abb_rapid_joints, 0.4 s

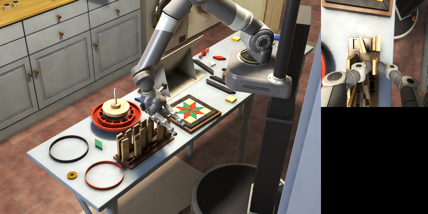R joints -32 45 7 105 -24 54 -121, 427 271 918, -19 -19 -96, -88 47 8, 7, tips 0 -17 176, 30 124 157, 0 13 178, -30 125 157. Torso joints 876. Base. Camera -11 1821 2147, 22 -78 -58, -96 -27 1
MoveAbsJ [-31.9,45.5,7.0,105.2,-24.0,53.6,-121.4], vmax, fine, tool0;
g_MoveTo 7.0;
Set_thumb [0.0,-16.9,175.6];
Set_index [30.3,124.3,157.0];
Set_middle [0.0,13.4,178.2];
Set_ring [-30.3,124.5,157.0];
Set_torso [875.7];
Set_base [0.0,0.0,0.0];

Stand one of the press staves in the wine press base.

MoveAbsJ [-31.8,43.9,7.3,105.8,-24.2,54.7,-121.8], vmax, fine, tool0;
g_MoveTo 0.0;
Set_thumb [0.0,-5.8,171.0];
Set_index [30.3,118.3,162.0];
Set_middle [0.0,-5.6,169.8];
Set_ring [-30.3,117.6,162.9];
